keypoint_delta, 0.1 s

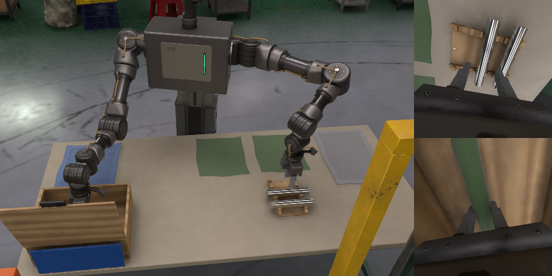R -448 1208 1000, 1 99 -12, 11 -12 -99, 32. L 354 1153 1157, 0 100 0, 11 0 -99, 51. Base. Camera 1259, 1 63 78, 100 -1 0

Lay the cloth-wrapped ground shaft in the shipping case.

R500503505500498497498502516 L501500501499499500499500500
